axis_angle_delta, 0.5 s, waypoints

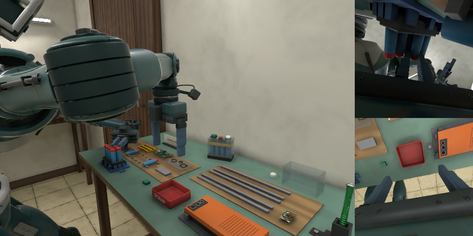R 357 -337 158, 0 0 -100, 0 -100 0, 99. L 347 -3 75, -70 -71 -9, 71 -70 -1, 16. Base. Camera 47 -775 347, 61 77 -21, 78 -62 -3

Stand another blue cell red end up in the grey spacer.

right position: 0.0 0.0 0.0
left position: 0.1 0.0 2.2; rotation: 0.75 0.21 0.63 2.3; gripper: 3.1
base: 0.0 0.0 0.0
